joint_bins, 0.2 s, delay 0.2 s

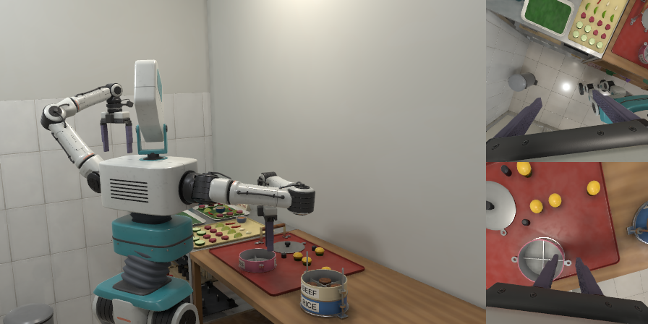R joints 69 76 -71 127 -95 92 107, 344 -319 935, -1 0 -100, -84 -55 1, 44. L joints 13 138 11 96 142 -105 12, 299 395 1285, 0 0 -100, 0 -100 0, 128. Torso joints 392. Base. Camera -1226 -1109 1568, 86 49 -17, 49 -87 -3

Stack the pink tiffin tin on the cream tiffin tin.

130 109 122 117 121 128 132 87 128 128 128 128 128 128 128 255 128 128 128 128
